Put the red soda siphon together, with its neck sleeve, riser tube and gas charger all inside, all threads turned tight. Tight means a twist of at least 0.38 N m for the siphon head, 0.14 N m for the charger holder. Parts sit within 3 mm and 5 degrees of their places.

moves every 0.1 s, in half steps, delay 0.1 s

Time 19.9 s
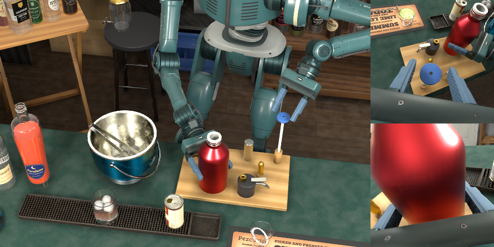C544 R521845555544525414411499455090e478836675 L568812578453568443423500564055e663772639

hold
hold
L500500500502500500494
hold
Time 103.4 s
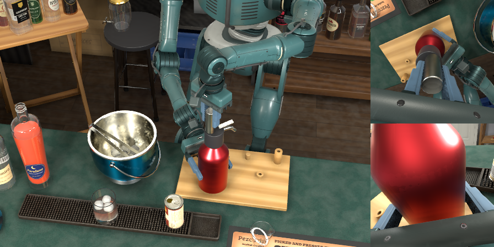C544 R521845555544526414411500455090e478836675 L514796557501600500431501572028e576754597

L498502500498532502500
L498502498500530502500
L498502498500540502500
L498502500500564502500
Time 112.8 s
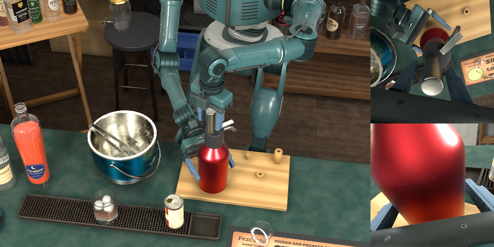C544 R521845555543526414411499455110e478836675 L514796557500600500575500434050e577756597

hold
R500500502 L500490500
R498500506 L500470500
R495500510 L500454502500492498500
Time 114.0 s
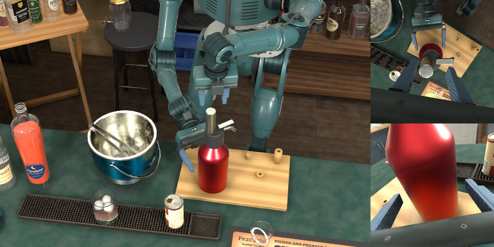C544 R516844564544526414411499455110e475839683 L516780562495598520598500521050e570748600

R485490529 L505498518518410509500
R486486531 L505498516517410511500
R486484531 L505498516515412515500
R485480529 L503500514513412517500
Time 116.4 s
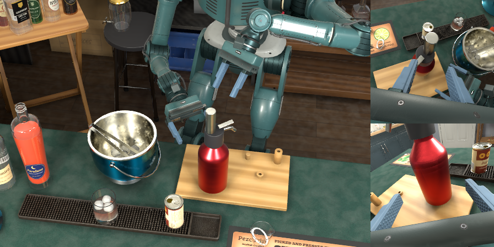C544 R507833582544525414411500455110e469842699 L523780571458576451424500565050e620755600

done
